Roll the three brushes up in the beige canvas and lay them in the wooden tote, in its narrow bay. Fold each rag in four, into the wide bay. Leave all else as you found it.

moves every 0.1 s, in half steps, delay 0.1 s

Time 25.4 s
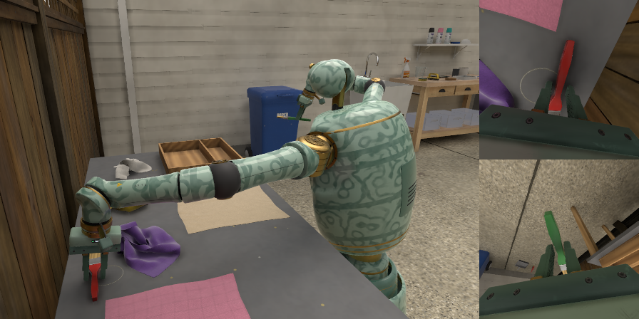C519 R576598693470594516453500412019e655552648 L410638423485599495408484463026e490577436

hold
hold
hold
L502490501500500500493
L504478501500500500504
L508458501
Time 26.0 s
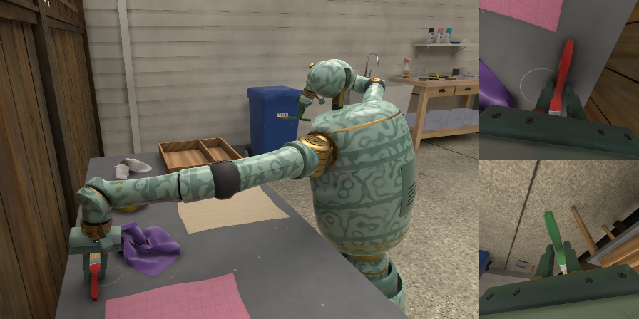C519 R576598693470594516453500412019e655552648 L410638422485599495408484463024e490577436

L512442502
L519430507
L525426512501498498500
L535434522501496496500
L546446532502496494500
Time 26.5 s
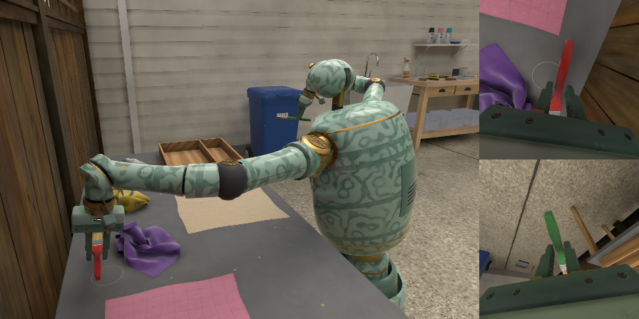C519 R576598693470594516453500412019e655552648 L414623424485599496408484463024e494575431

L557460541504494491500
L567468549504492489500
L570472552504492489500
L572472553504494491500
L572472553504494489500
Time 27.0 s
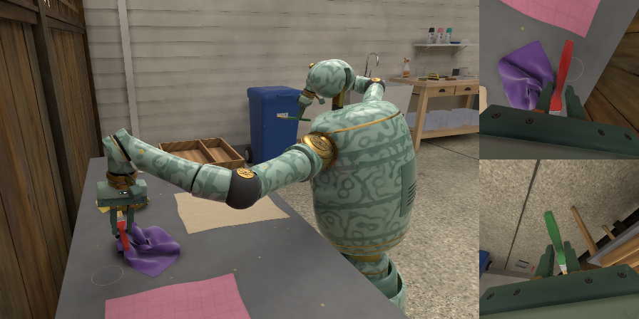C519 R576598693470594516453500412019e655552648 L428612435491600497410490457024e501578424

L570474552504492489500
L563478547504492489500
L555482542504494491500
L540486530503496493500
L526492521502498494500
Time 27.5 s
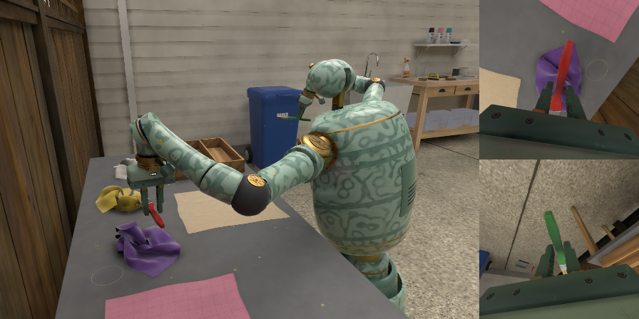C519 R576598693470594516453500412019e655552648 L444606448497600499412497452024e506580421

L514496509
hold
L502500501501500498500
L500500500
hold
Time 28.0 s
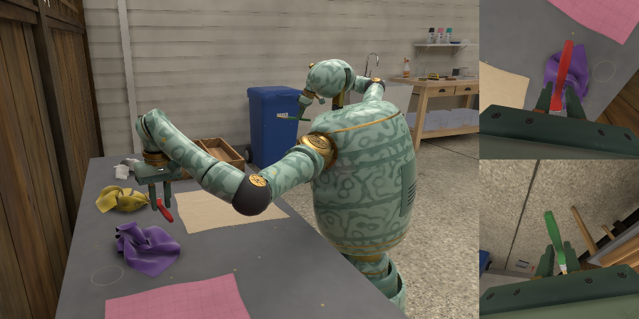C519 R576598693470594516453500412019e655552648 L448604451500600500413500451024e506580421

hold
B500498505
B501495514
B502491524
B504487534
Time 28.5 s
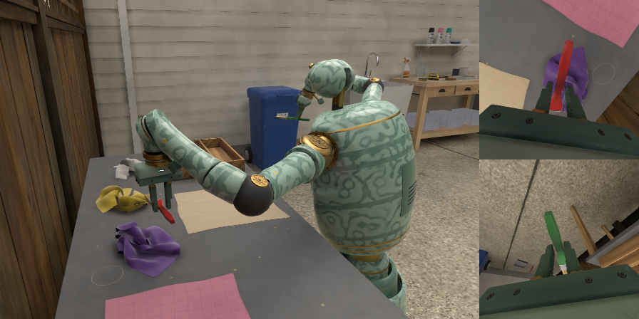C519 R573598693469594515455500411019e653552649 L449605449500600500414500450024e508580420

B505483544
B505480553
B506478559
B507475567
B508473572
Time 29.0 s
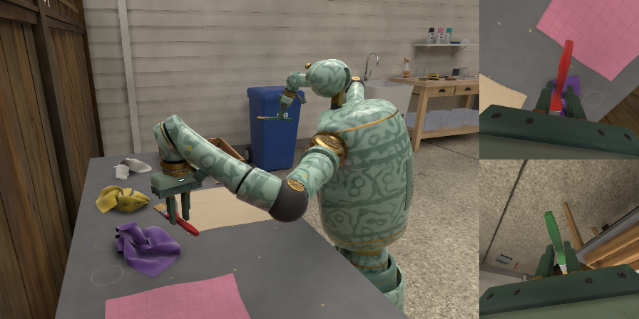C519 R544598693467594509473500404019e627552667 L468604429500600500425500434024e534580411

B509471578
B509469582
B509468583
B509468584
B510469584
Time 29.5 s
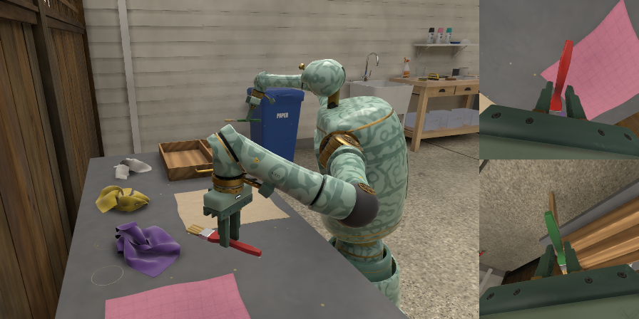C519 R505598684466594500498500400019e595552678 L499605409500600500444500417024e564580408

B509470580
B509470579
B508472575
B507475567
B506477561
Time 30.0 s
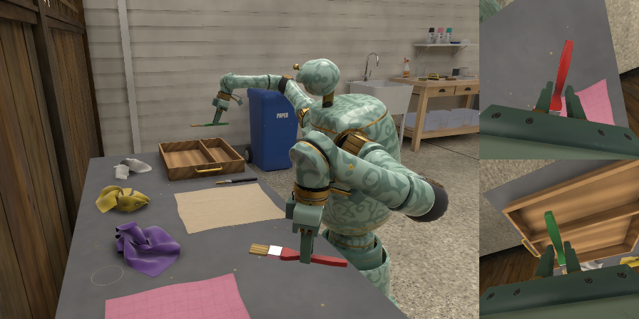C519 R462598659467594490529500404019e546552682 L542604396500600500473500404024e607580417

B506479554
B505483545
B503487535
B502490526
B502494516
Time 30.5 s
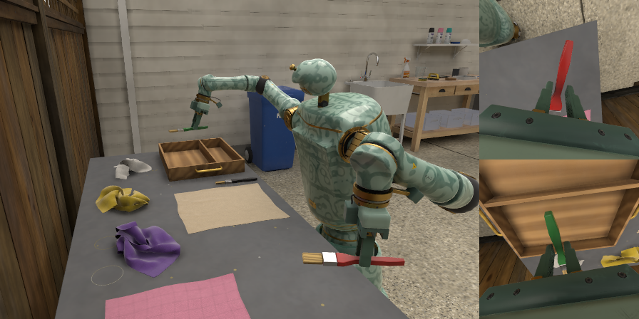C519 R443598640470594484545500411019e524552678 L566605395500600500489500401024e625580425

hold
hold
hold
hold
hold
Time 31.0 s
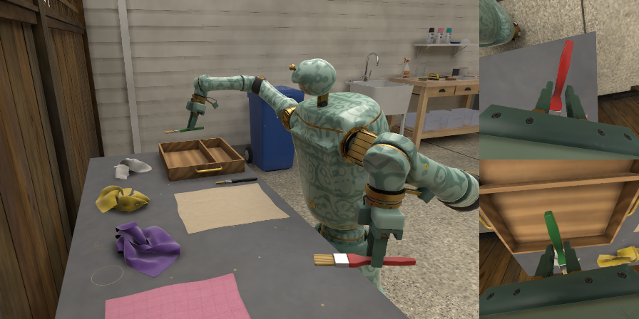C519 R441598638470594484547500412019e523552677 L568605395500600500491500400024e626580426

hold
hold
R503500499500498500500 L495500509500502500500
R501500496500496500500 L487500518500506500500
R503502493500492500500 L475502533500510500500
R502502488500490500500 L463504548499512502500
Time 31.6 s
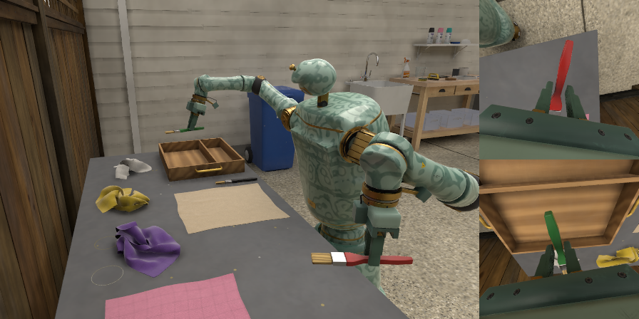C519 R441598637470594483548500412019e523552677 L567605396500600500489500401024e626579426

R504502484500486500500 L453506561499516502500
R504502482500484500500 L447506572499520502500
R505504481500484500500 L444504575501522503500
R504506482499484502500 L442504574501520503500
R504504482499484502500 L442506574501520503500
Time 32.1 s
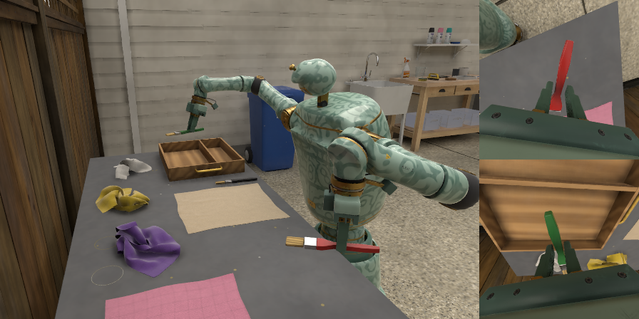C519 R442600633473594480559500420019e521552677 L553606414499600499472499404024e619577423

R506504483500484500500 L445506573499520502500
R507504481500484500500 L444504575499522502500
R504504482500484500500 L442504574501522503500
R504504482498484499500 L442506574502520501500
R504504482498484499500 L443506572499520502500
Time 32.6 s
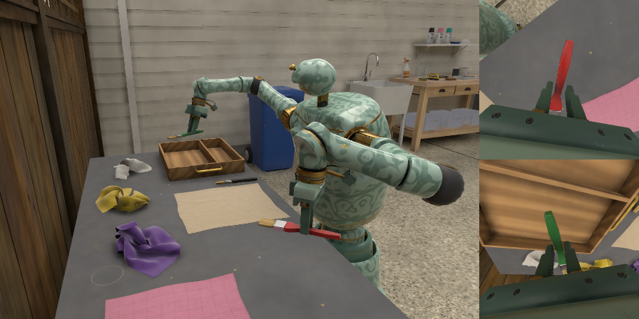C519 R443601629475594476570500428019e520552676 L539608431498600499457498410024e608573422

R504504482500484500500 L445504573499520502500
R506504483500484500500 L444504575501520503500
R504504482500484500500 L442506574501520503500
R504504482499484502500 L442506574499522502500e422484513
R505504481499482502500 L442504574499522502500
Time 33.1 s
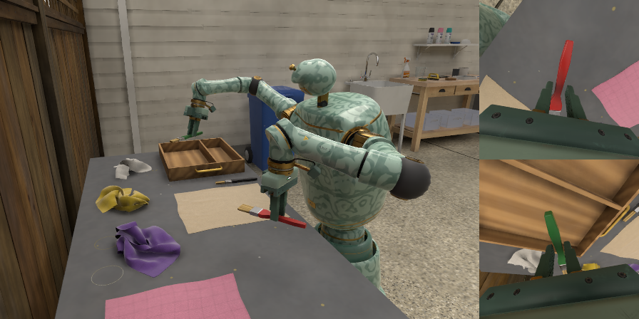C519 R444602624480594473579500439019e518552675 L523610450497600499441497419024e589570422

R506504483500484500500 L445504573499520502500
R506504483500484500500 L445506573500520504500
R507502481500484500500 L442506574500520504500
R508502478500484500500 L445510573499520502500
R511504476500484500500 L448518575499520502500
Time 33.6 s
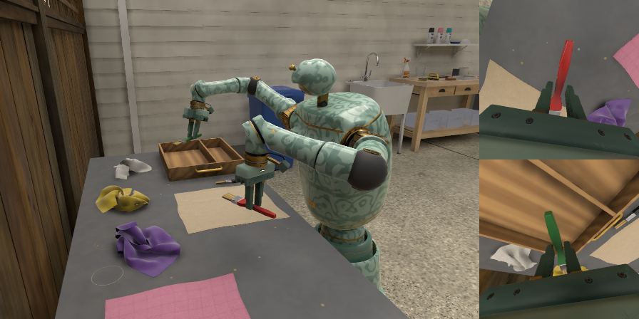C519 R445604619483594470588500452019e517552673 L508612469496600498427496432024e568567428

R512504473500484500500 L453528574499518502500
R515504471498484499500 L457532574499518502500
R516502468498484499500 L458536572499518502500
R518502468500486500500 L458538572501518503500
R519502467500486500500 L457540574499518502500
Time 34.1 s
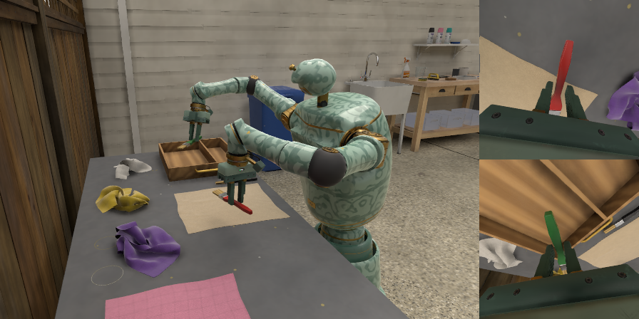C519 R449605611489594468594500466019e514550671 L494620490495600498416495447024e546572441

R518504468500486500500 L460540572499518502500
R516504468499484502500 L459540574499518502500
R516502468499484502500 L458540572499518504500
R517502472498486499500 L463536565499516504500
R516502476498488499500 L468530556499514502500
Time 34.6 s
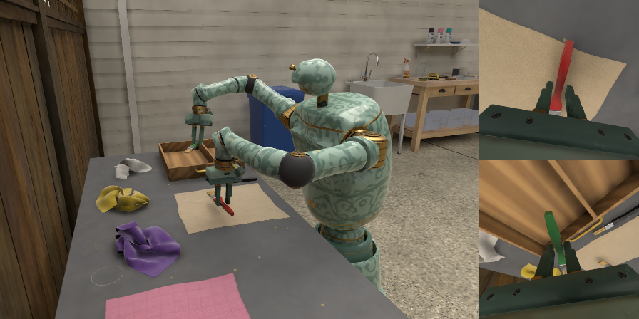C519 R453606604492594467598501478019e512549669 L484630506495600498409494460024e535578454

R512500481500492500500 L476520540501510503500
R507498488500496500500 L484512524
R504498495500498500500 L494504511499502502500
hold
L500500500500500500500
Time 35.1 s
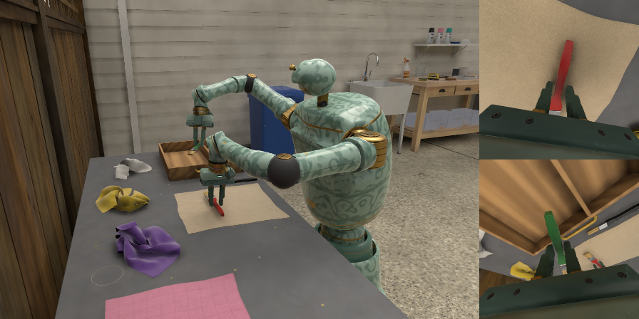C519 R455607599495594466599500485019e511548667 L478635516493600498406493467024e529582463

hold
hold
L501500503
L500504506500502500500
L500506506
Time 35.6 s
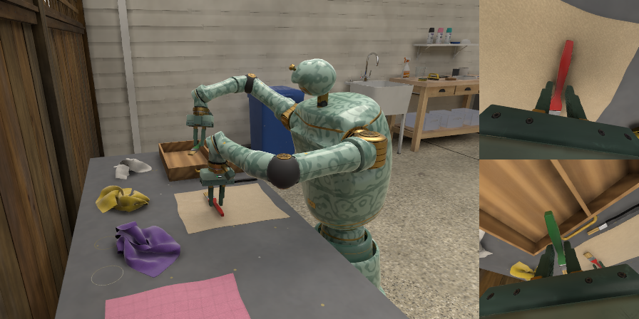C519 R455607600495594466599500485019e511548667 L478636516493600498406493467024e529582463

L498506506500502500500
L499502504500502500500
hold
hold
hold
L503502499
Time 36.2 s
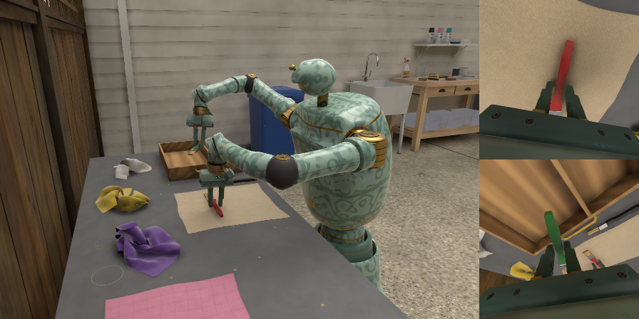C519 R455607600495594466599500485019e511548667 L478637517494600498405493469024e529583464

L503504499
L502506501
L500506500
L500506500
L500498500
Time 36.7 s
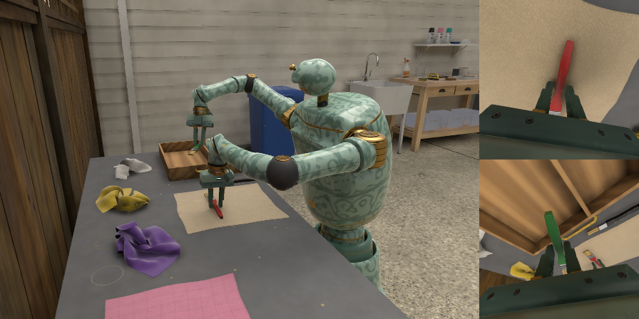C519 R456606600495594466599500485019e511548667 L478638517494600498405493469024e529584464

hold
hold
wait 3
L503498499
hold
hold
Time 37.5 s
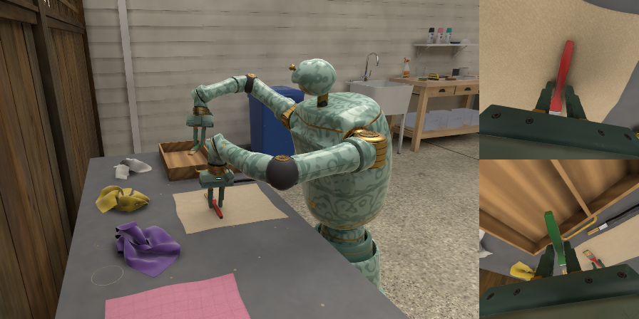C519 R455607600495594466599500485019e511548667 L478638517494600498405493469024e529584464

hold
L500498500500500500514
hold
hold
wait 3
L502490501
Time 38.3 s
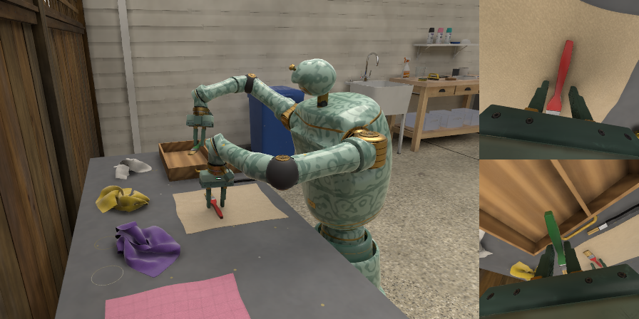C519 R455607600495594466599500485019e511548667 L478638517494600498405493469038e529584464

L502478501
L501460496
L502448488
L502444473501500498500
L502448456501500498503
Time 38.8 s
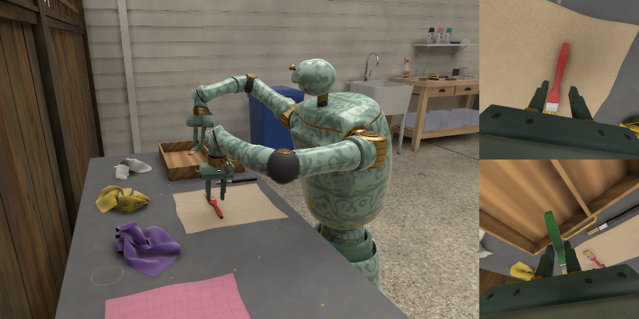C519 R455607600495594466599500485019e511548667 L478629515494600498405493469038e529579463

L501456436501498498500
L501464423501498496500
L501470417
L502472415500500496500
L502472415500498496500
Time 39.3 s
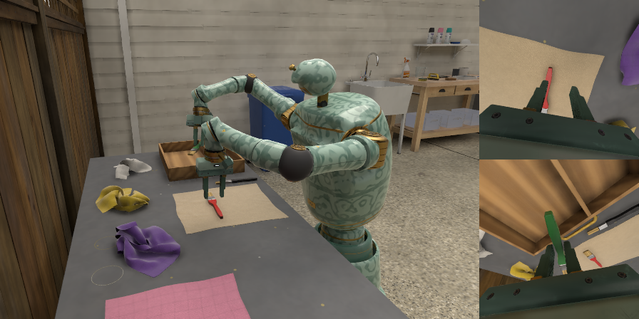C519 R455607600495594466599500485019e511548667 L478619497496600499405496468041e535573453

L502472415500498496503
L503476424501500496500
L503480435501500496500
L502484454
L501490470
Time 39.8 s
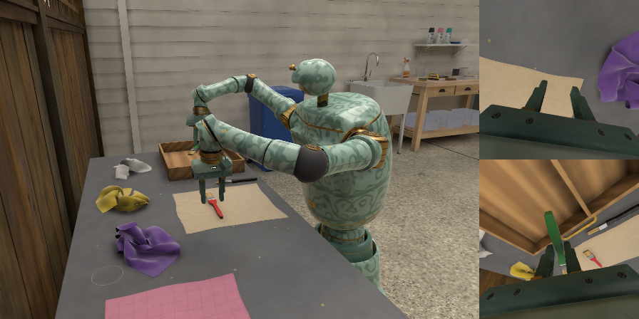C519 R455607599495594466599500485019e511548667 L479613478499600501405500467044e542570445

L501494487
L501498496
hold
hold
R504500491500498500500
R505502481500496500500
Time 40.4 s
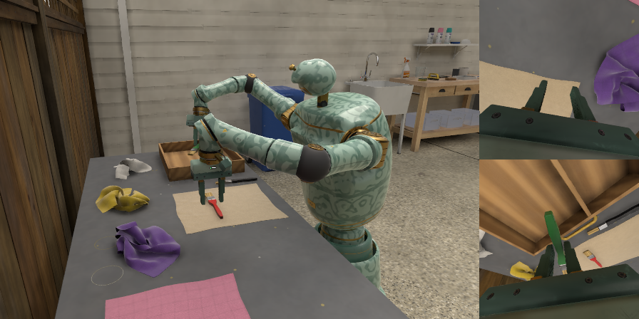C519 R455607600495594466599500485019e511548667 L479612475500600501406500467044e544570444

R510506463500492500500
R514508445500490500500
R518512430500488500500
R519512422499484502500
R520514418497484501500
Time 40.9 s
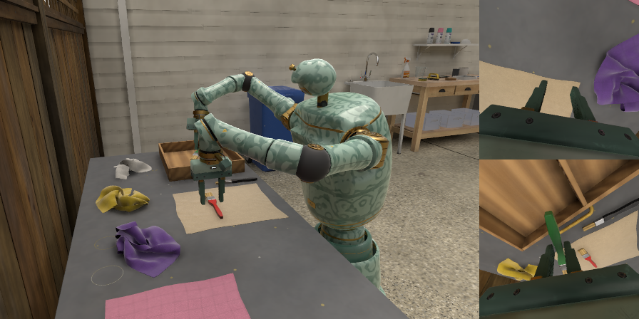C519 R458609588497594467600500492019e507545660 L479612475500600500406500467044e544570444

R520512418497484501500
R519514415498484499500e462506449
R519514415500484500500e456524451
R518514417500484500500e458528452
R520512418497484501500e461530451
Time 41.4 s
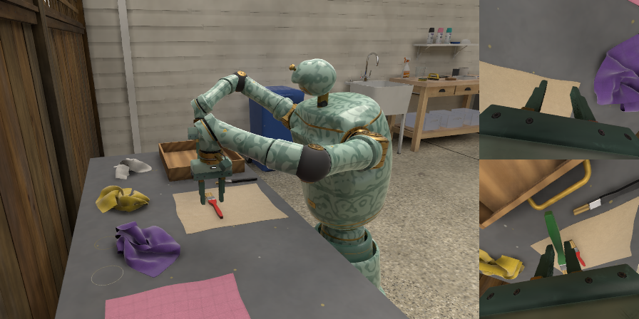C519 R463613567502594467600500507019e497544646 L479612475500600500406500467044e544570444

R520512418497484501500e460536447
R520516420498484499500e465530440
R519522422498484499500e471520436
R519528426499484502500e469548446
R522534436499486502500e461608462
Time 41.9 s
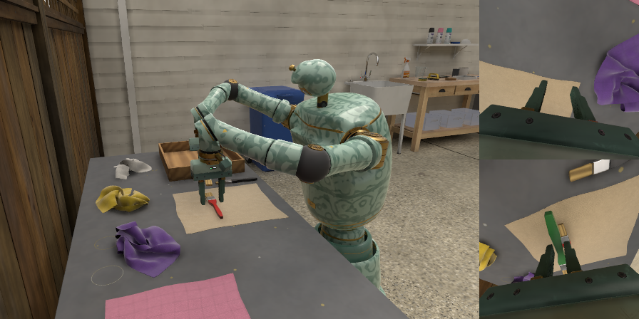C519 R469618544508594467597499523019e486554628 L479612475500600500406500467044e544570444

R517534461e468632484
R504522484e484590496
Re497530501
hold
hold
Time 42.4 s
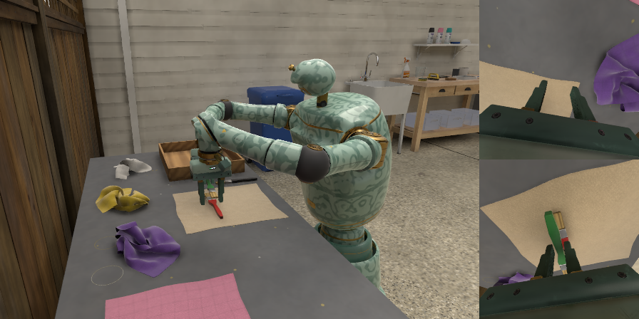C519 R471623537509594467596500527020e482572625 L479612475500600500406500467044e544570444

hold
hold
hold
R500498504 B500501500
R499500508 B500503500
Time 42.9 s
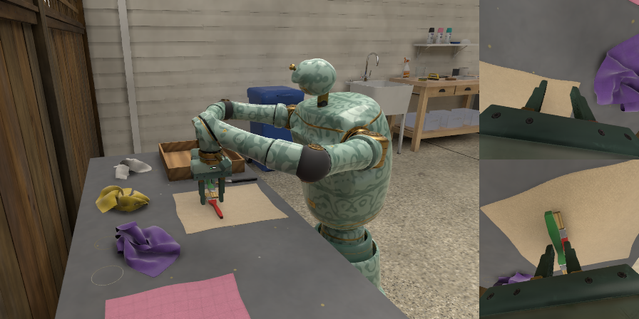C519 R471623537509594467596500527020e482572625 L479612475500600501406500467044e544570444

R498498510 B500505500
R498498512 B500507500
R496498518 B500509500
R494500521 B500511500
R493498525 B500512500
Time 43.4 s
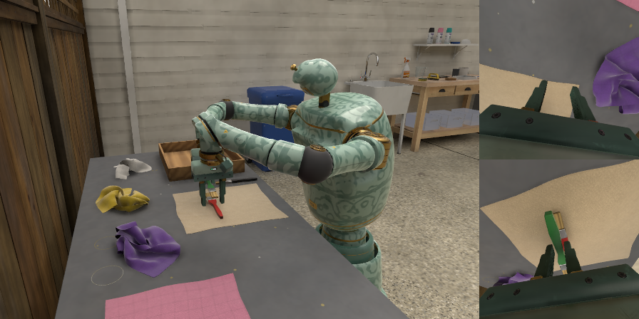C519 R471623537509594467596500527020e484572625 L480612472500600501406500467044e545570440

R492498527 B500514500
R493498529 B500515500
R493500529 B500516500
R491500531 B500516501
R490498533 B500517501
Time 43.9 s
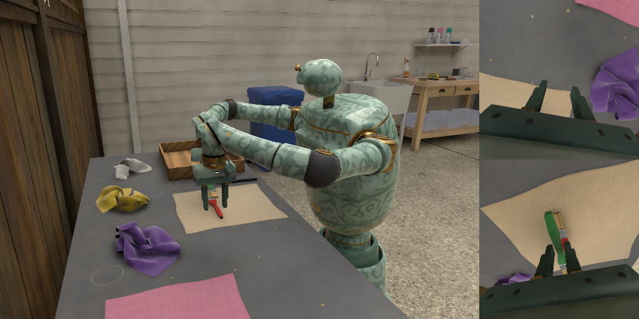C519 R471623537509594467596500527020e487572624 L483612465500600501406500467044e547570435

R490498533 B500516500
R492498531 B500516500
R492498531e507510522 B500516500
R491498529e507510522 B500515500
R493500525 B500514500
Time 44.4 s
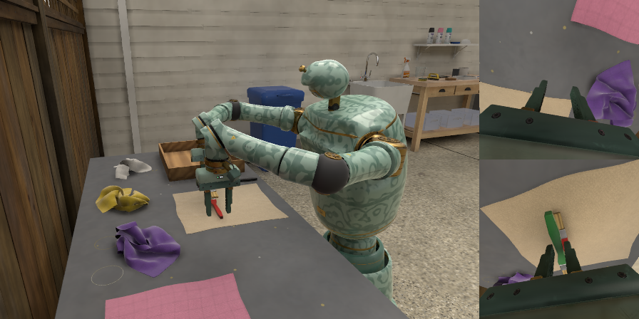C519 R471623537509594467596500528020e493573622 L486612456500600501406500467044e550570425

R493498523 B500512500
R494498521 B500511500
R495500519 B500509500
R497500514 B500507500
R498500510 B500505501
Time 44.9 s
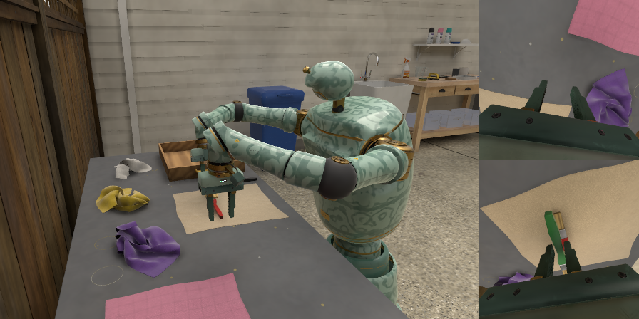C519 R471623537509594467596500528020e496573621 L488612451500600501406500467044e552570420

hold
B500501500
hold
hold
R502498501
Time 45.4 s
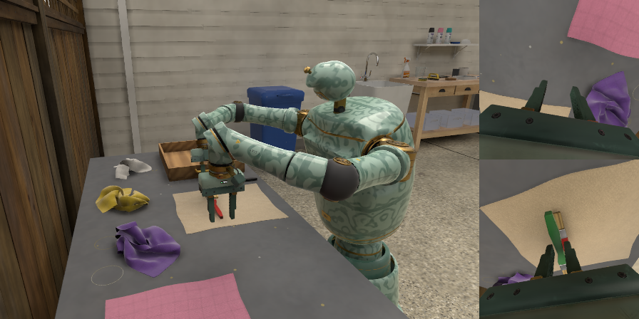C519 R471623536509594467596500528020e496573620 L488612450500600501406500467044e552570419

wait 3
R503502497
R504506495500498500500e498494495
R504514489e497488490
R506518483500496500500e495486485
R508524479e494488483
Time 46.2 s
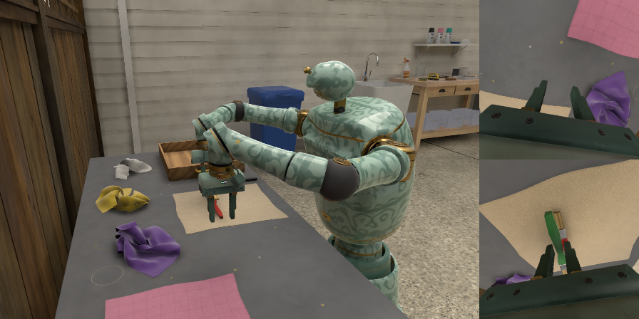C519 R472625535510594467596500528020e496572619 L488612450500600500406500467044e552570419

R508528478500496500500e493492480
R508526478498496499500e493488478
R509522482499496502500e494488481
R507514488499496502500e496492488
R503508493e497492490
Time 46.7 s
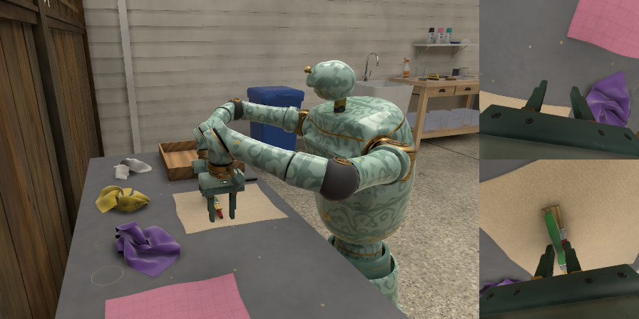C519 R474632530511594468595500532020e494569614 L488612450500600500406500467044e552570419

R501504496
hold
hold
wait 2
R502500501
R502502501e501492498
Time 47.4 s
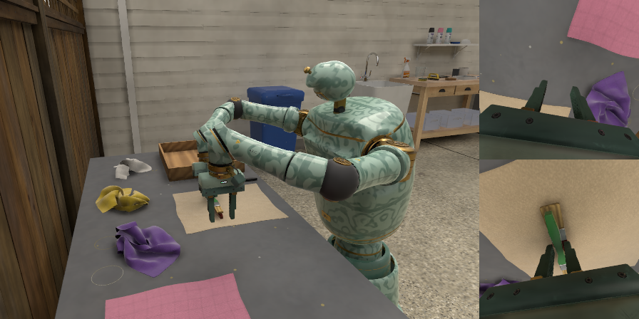C519 R474633529511594468594500533020e494568613 L488612450500600501406500467044e552570419

R502504501e500486494
R500504500e500486494
R500504500e500494496
R500504500e500500500
R502498501
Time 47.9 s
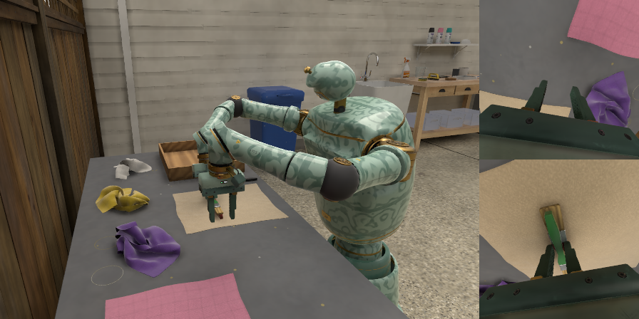C519 R474635529511594468594500533020e494566612 L488612450500600501406500467044e552570419

hold
hold
hold
hold
hold
hold
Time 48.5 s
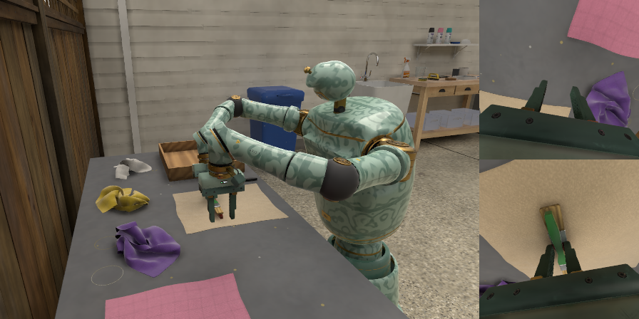C519 R474635529511594468594500533020e494566612 L488612450500600501406500467044e552570419

hold
hold
R502498501500500500516
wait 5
R499490502
R500480504
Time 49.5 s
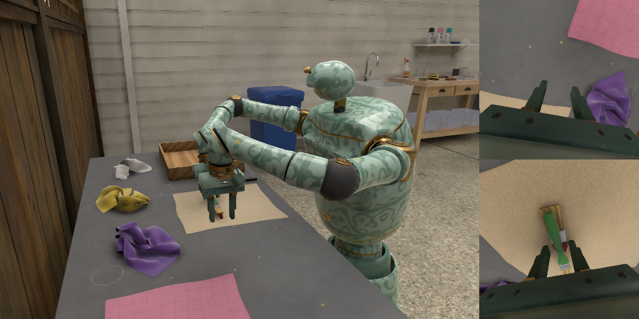C519 R474635529511594468594500533036e494566612 L488612450500600501406500467044e552570419

R501464509500502500500
R501452515502504501500
R503446520503510499500
R507450526504514500500
R513460533508520501500
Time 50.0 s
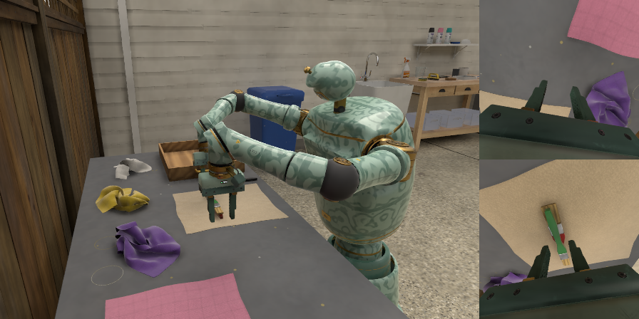C519 R474624533510594468596499528036e496560615 L488612450500600501406500467044e552570419

R517466539511526500503
R519468539511528500500
R519470539509528499500e525476531
R521472540511530500500e524480528
R520472542511530498500e525476524
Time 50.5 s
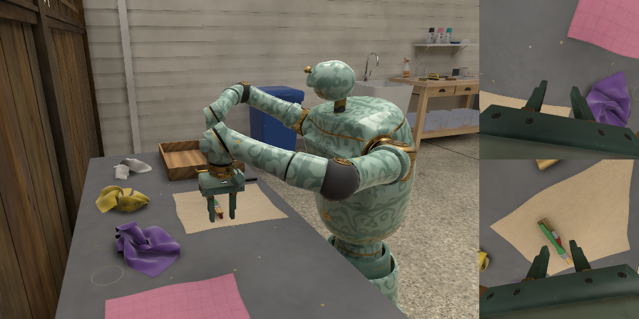C519 R479615544501597476600499502039e504551624 L488612450500600501406500467044e552570419

R521472540511530498500
R519472539511528500500
R518474537511526500500
R516478532509522499500
R513484522507516498500
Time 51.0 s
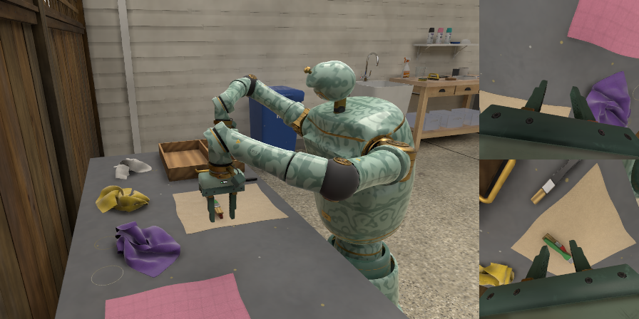C519 R483609553497599484598500479039e509546629 L488612450500600501406500467044e552570419

R510490514504510500500
hold
R501496503
hold
hold
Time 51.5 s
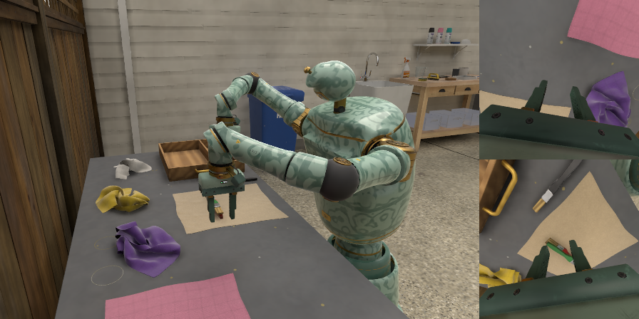C519 R485607555496599487596500473039e512543630 L488612450500600501406500467044e552570419

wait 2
R500498506500502500500
R497496514502506501500
R494494521501510503500
R492492527501512503500e516494515
R491490535501514503500e521490517
